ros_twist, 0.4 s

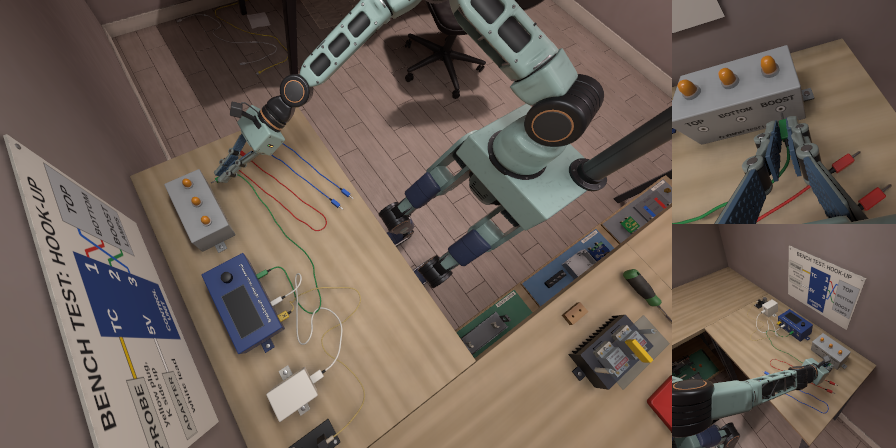R 661 -370 59, 79 -2 -61, -2 -100 0, 10. Camera 682 101 744, -26 -28 -93, -84 54 7

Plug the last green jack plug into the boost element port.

twist: {linear: {x: 0.037, y: -0.002, z: 0.003}, angular: {x: 0.02, y: 0.00, z: 0.00}}
gripper: {position: 0.000}
